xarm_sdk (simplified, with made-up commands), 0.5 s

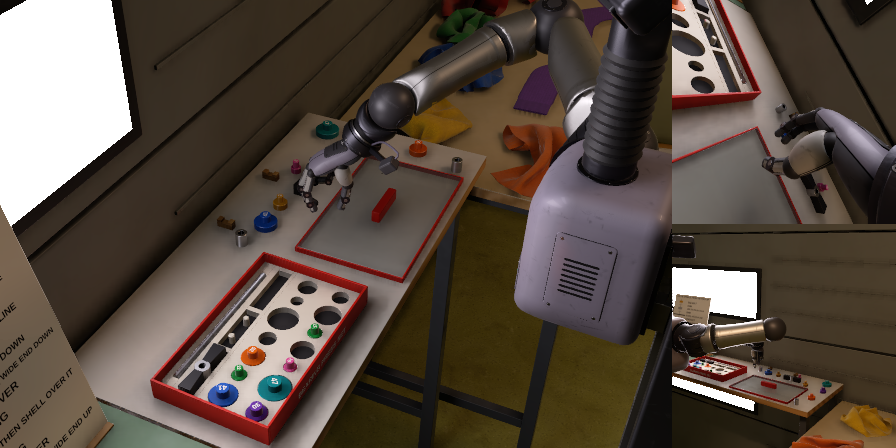R 477 -117 83, 0 1 -100, 91 42 0, 30, tips 13 18 105, 20 60 106, 5 60 105, -9 33 56. Base. Camera -40 882 914, 35 -71 -61, -89 -45 0
arm.set_servo_cartesian([477.4, -117.3, 83.1, 179.9, -0.4, 114.9])
arm.set_gripper_position(319)
arm.move_thumb(12.8, 17.5, 104.8)
arm.move_index(20.2, 60.5, 105.5)
arm.move_middle(4.9, 60.4, 105.2)
arm.move_ring(-8.6, 33.5, 55.6)
base.move(0.0, 0.0, 0.0)

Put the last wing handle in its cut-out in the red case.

arm.set_servo_cartesian([559.6, -222.7, 64.3, 180.0, -0.3, 102.5])
arm.set_gripper_position(322)
arm.move_thumb(12.7, 17.6, 104.8)
arm.move_index(20.2, 60.4, 105.6)
arm.move_middle(4.8, 60.4, 105.1)
arm.move_ring(-8.6, 33.5, 55.0)
base.move(0.1, 0.2, 0.0)
